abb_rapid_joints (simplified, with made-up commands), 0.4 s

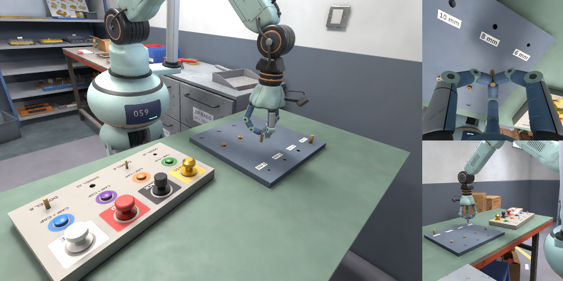R joints -18 41 88 -4 44 108, 524 172 80, 1 0 -100, 5 -100 0, 4, tips 0 -10 131, 9 5 132, -8 5 132. Torso joints 282. Base. Camera 922 -316 383, -70 53 -47, 59 81 4
MoveAbsJ [-17.7,40.6,88.0,-3.8,43.8,107.6], v10, fine, tool0;
g_MoveTo 4.3;
Set_thumb [0.0,-10.3,131.3];
Set_index [9.4,5.0,131.8];
Set_middle [-7.8,5.4,132.2];
Set_torso [282.0];
Set_base [0.0,0.0,0.0];

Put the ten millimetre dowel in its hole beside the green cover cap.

MoveAbsJ [-9.6,33.2,103.2,-2.9,35.9,99.2], v300, fine, tool0;
g_MoveTo 17.7;
Set_thumb [0.0,9.7,113.6];
Set_index [-17.9,-10.1,101.1];
Set_middle [18.8,-10.2,100.4];
